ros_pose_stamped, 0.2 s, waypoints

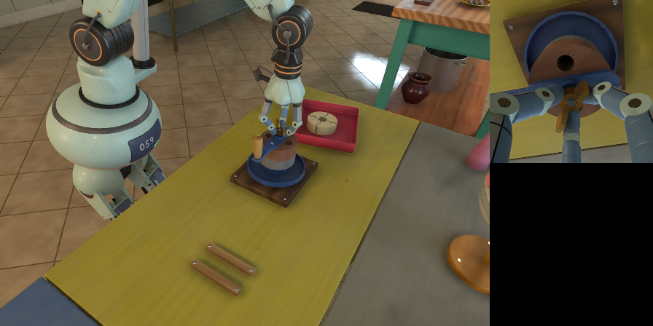R 464 42 155, -1 0 -100, 77 64 0, 16, tips 0 -17 146, 14 7 146, -13 8 145. Base. Camera 679 -655 638, -31 70 -64, 90 43 3
pose: {position: {x: 0.4643, y: 0.0425, z: 0.1553}, orientation: {x: -0.424, y: -0.906, z: 0.001, w: 0.004}}
gripper: {position: 0.0162}
thumb: {thumb_x: 0.0000, thumb_y: -0.0168, thumb_z: 0.1462}
index: {index_x: 0.0142, index_y: 0.0074, index_z: 0.1458}
middle: {middle_x: -0.0133, middle_y: 0.0079, middle_z: 0.1454}
base: {forward: 0.0000, left: 0.0000, turn_left: 0.000}

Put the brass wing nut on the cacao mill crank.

pose: {position: {x: 0.4644, y: 0.0425, z: 0.1543}, orientation: {x: -0.587, y: -0.810, z: 0.000, w: 0.004}}
gripper: {position: 0.0223}
thumb: {thumb_x: 0.0000, thumb_y: -0.0204, thumb_z: 0.1465}
index: {index_x: 0.0174, index_y: 0.0095, index_z: 0.1459}
middle: {middle_x: -0.0164, middle_y: 0.0103, middle_z: 0.1457}
base: {forward: -0.0002, left: -0.0001, turn_left: 0.000}
